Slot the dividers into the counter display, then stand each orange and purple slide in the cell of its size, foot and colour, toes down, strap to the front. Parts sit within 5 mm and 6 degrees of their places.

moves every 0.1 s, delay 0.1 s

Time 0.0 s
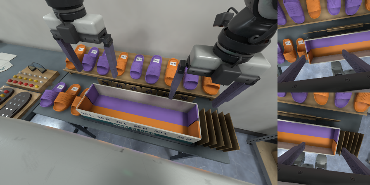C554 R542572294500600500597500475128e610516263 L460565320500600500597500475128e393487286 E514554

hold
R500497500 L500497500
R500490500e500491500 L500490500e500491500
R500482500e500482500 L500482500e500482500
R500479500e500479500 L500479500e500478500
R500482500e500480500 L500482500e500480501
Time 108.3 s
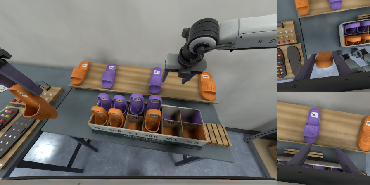C550 R544587342506592540599501484084e604508281 L407562307502599511599500484060e363527247 E500550

R549506520505500499500 L539467501503500500500
R548506519504500499500e522510480 L549480501502500500500e517475528
R548507519504501499500e519509481 L555491501502500499500e519471524
R548505519505501499500e518511481 L556497501502500499500e521473524
R549505519505500499500e516512482 L556500500502500499500e525477527
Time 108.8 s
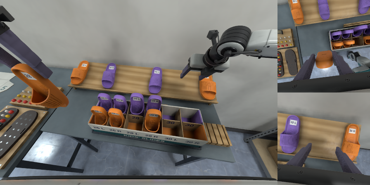C550 R570590353507588547599501484084e618515270 L430545307502599516599500485060e371514262 E500550

R549506519504500499500e513511484 L556501501503500499500e529479529
R548506519504501499500e511510487 L557501501e533480529
R547506520505501499500e508509490 L557500501502500499500
R542512521504500499500 L556500500502500499500
R535517521503500499500 L556500501503501498500
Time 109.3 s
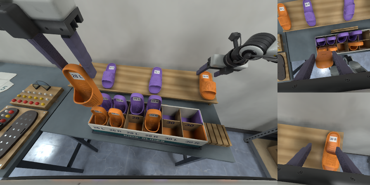C550 R597594363509584554599501483084e625521262 L461546307502598520599501485060e389502278 E500550

R521518519 L556501501503501498500
R508516514501500500500 L554505501502500499500
R501509507 L544520501502500499500
R500502502 L532536501
L515547500
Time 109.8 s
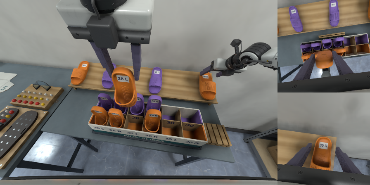C550 R608603372509582556599501484084e623525265 L490550307503597524599501485060e413496289 E500550

L504550500
L500541500
L499529500
L499515500
hold
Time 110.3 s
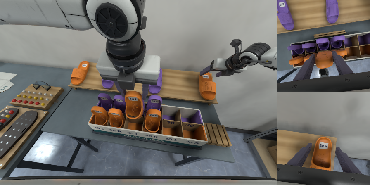C550 R608602372509582556599500483084e623525265 L494572307504597525599500485060e417506295 E500550

hold
hold
L501502502494500501500
L501507504489500502500
L501523504492500502500
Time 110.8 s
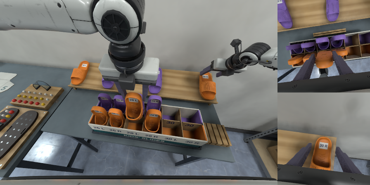C550 R608602372509582557599500483084e623525265 L494574307503598519599500485060e417507296 E500550

L501539502497500500500
L501544501
L500541501500500499500
L501534500
L501526500500500499503
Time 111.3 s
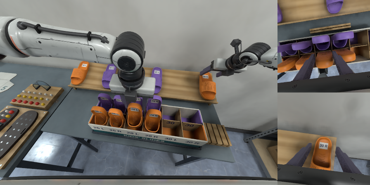C550 R608602372509582556599500483084e623525265 L495595308503599514599499485060e418518300 E500550

L500514500
L500503500500500500505
hold
L499501500
hold
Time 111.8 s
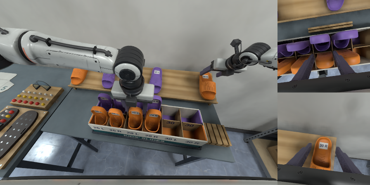C550 R608602372509582557599500483084e623525265 L495600308503599514599499485065e418522300 E500550

L500500500500500500503
hold
hold
hold
L500496500
L500481499e499486497
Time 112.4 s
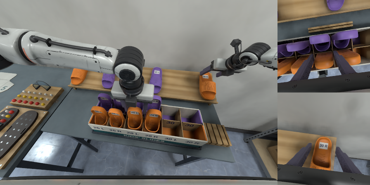C550 R608602372509582556599500483084e623525265 L495600308503599514599499485068e418522300 E500550

L498466500
L490464511502500501500
L481470524503500501515
L473483535503500500500
L469494542503500499500
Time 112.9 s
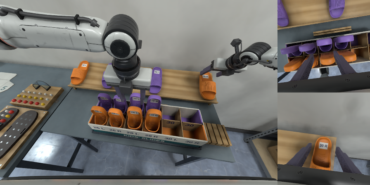C550 R608602372509582557599501483084e623525265 L490585313502599516599500484068e414514298 E500550

L467499544504500499500
L467499544504500500500e479504491
L467499544504500500500e483503492
L468499544505500500500e485504493
L468499544505500500500e487506494
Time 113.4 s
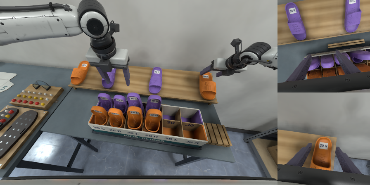C550 R608602372509582557599501483084e623525265 L473583337504597522599500484083e401517293 E500550

L467498544505499499500e491506496
L467498545505499499500e493505497
L468499545504500500500
L470500545504500500500
L473501545504499499500
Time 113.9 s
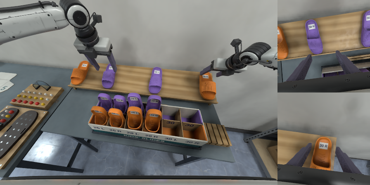C550 R608602372509582557599500483084e623525265 L455582362505595530599500484083e397521291 E500550

L485507546504498499500
L497514544502497500500
L503518531
L503518517501499500500e514506506
L502511507
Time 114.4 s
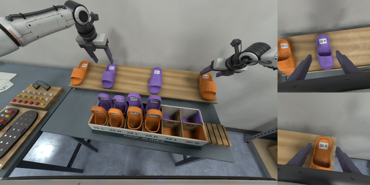C550 R608602372509582556599500483084e623525265 L447588384505594533599499487083e407526297 E500550

hold
hold
hold
hold
R498500501 L498500499 B500500499
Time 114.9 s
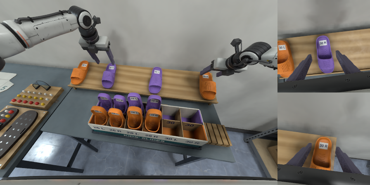C550 R608602372509582557599500483084e623525265 L448590386505594534599499488083e408527298 E500550

R497500502 L497500499500499500500 B500500496
R497500502 L497500499 B500500494
R496501503500499500500 L496500499500499500500 B500500492
R493500505 L492500498500499500500 B500500489
R490499506500498500500 L490500497500498500500 B500500486
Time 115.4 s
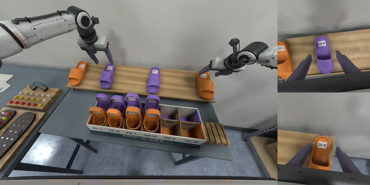C550 R606602373509582556599500484084e622525267 L446590386504594534599499489083e407527297 E500550

R488500507500498500500 L489500496500498500500 B500500485
R486500509501497500500 L485500495500498500500 B500500483
R483500511501497500500 L482500494500497500500 B500500482
R482500511500497500500e489497514 L480500493500496500500 B500500480
R479500512500496500500e487496516 L480500492500497500500 B500500479
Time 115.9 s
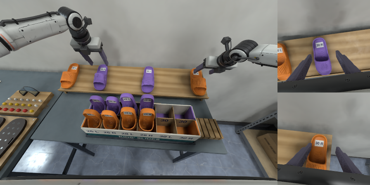C550 R598602378506582557599500489084e619525272 L438590383503594534600499494083e400527294 E500550

R478500513500496500500 L478500492500497500500 B500500478
R476501513500496500500 L476500491500496500500 B500500478
R475499514500496500500 L476500490500495500500 B500500477
R474499513500496500500 L476500489500495500500 B500500477
R474500512500496500500 L475500488499496500500 B500500477
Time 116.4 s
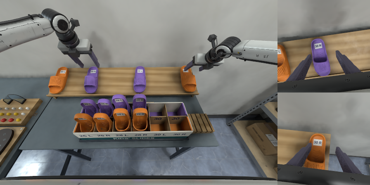C550 R585602386502582557600500496084e611524281 L425591378500594535600499502083e391527288 E500550

R473500512500495500500 L475500488499496500500 B500500478
R472500512500495500500 L475500488500496500500 B500500479
R473500512500496500500 L476500487500496500500e484497484 B500500480
R474499511501496500500 L477500487500496500500 B500500481
R476500509501496500500 L479501488500496500500 B500500483
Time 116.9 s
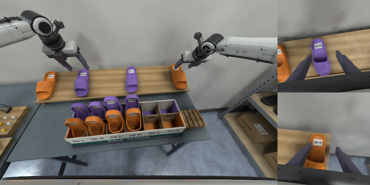C550 R570602392497582557600500505084e602526288 L411591371497594535600499510083e382527280 E500550

R477501508500496500500 L480500489500496500500 B500500485
R478500508500497500500 L481500489499496500500 B500500486
R480499507500497500500 L483500490499497500500 B500500488
R483500505500497500500 L487500491500498500500 B500500491
R486500505500498500500 L488500492500498500500 B500500494
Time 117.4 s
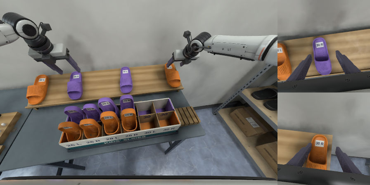C550 R558602397493582557599500512084e595527293 L401591365495594534599499516083e376527273 E500550

R488500504500498500500 L490500493500498500500 B500500496
R491500503 L493500495500498500500
R493500502 L494500497
R495500501500499500500 L496500498
R497500501 L498500498
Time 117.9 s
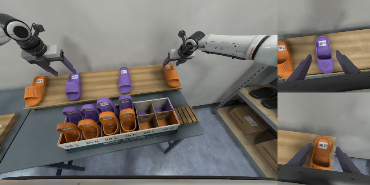C550 R553602398492582557599500514084e591528295 L396591363494594534598499519083e373528270 E500550

L499500498500499500500
R499500500
hold
R500500500
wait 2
R500510505
